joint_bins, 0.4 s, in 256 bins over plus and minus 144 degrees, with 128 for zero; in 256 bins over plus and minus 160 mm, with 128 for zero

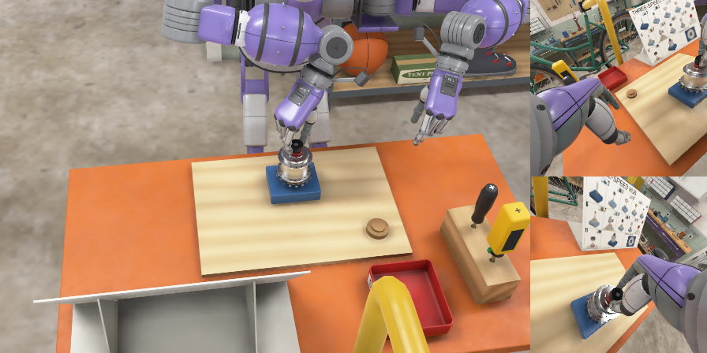R joints 151 19 -102 107 88 -107 132, 493 -60 152, 0 0 -100, 62 -78 0, 13, tips 14 27 124, 15 66 126, 7 45 63, -10 43 56. L joints 139 75 -87 125 88 -66 49, 473 201 158, -5 -26 -97, -98 17 0, 33, tips 15 -13 124, 15 -80 126, 6 -44 74, -10 -40 66. Torso joints 329. Camera 1424 -242 1119, -66 8 -75, 10 99 2

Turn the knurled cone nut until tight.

127 142 130 140 117 147 93 48 128 122 129 128 134 129 128 128 128 128 128 128 128 128 128 128 128 128 128 88 128 128 128 128 128 128 128 128 128 128 128 128 128
